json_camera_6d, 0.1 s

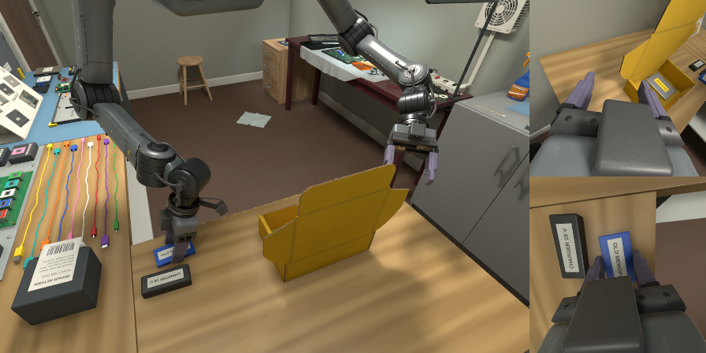R -220 174 681, -31 83 47, -47 -56 68, 52. L 331 -5 645, -29 86 -41, -95 -21 23, 80. Base. Camera 1437, 0 -77 -64
{"right": {"position": [-0.220, 0.174, 0.681], "rotation": [-0.828, 0.009, -0.560, -0.466, -0.565, 0.681], "gripper": 0.052}, "left": {"position": [0.331, -0.005, 0.645], "rotation": [-0.112, -0.460, -0.881, -0.951, -0.206, 0.229], "gripper": 0.080}, "base": [0.000, 0.000, 0.000]}

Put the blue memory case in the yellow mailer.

{"right": {"position": [-0.220, 0.174, 0.681], "rotation": [-0.828, 0.009, -0.560, -0.466, -0.565, 0.681], "gripper": 0.047}, "left": {"position": [0.331, -0.005, 0.645], "rotation": [-0.112, -0.460, -0.881, -0.951, -0.206, 0.229], "gripper": 0.080}, "base": [0.000, 0.000, 0.000]}
